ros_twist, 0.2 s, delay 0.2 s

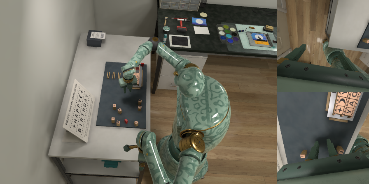R 489 -179 904, 0 0 -100, -90 -44 0, 27. L 349 307 1011, 0 0 -100, 0 -100 0, 110. Base. Camera 397 752 2165, 1 -59 -80, -99 -11 7

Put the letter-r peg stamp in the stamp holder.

right_twist: {linear: {x: 0.062, y: 0.246, z: -0.026}, angular: {x: 0.00, y: -0.02, z: 0.49}}
right_gripper: {position: 0.027}
left_twist: {linear: {x: 0.000, y: 0.000, z: 0.000}, angular: {x: 0.00, y: 0.00, z: 0.00}}
left_gripper: {position: 0.110}
cmd_vel: {linear: {x: 0.000, y: 0.000}, angular: {z: 0.00}}
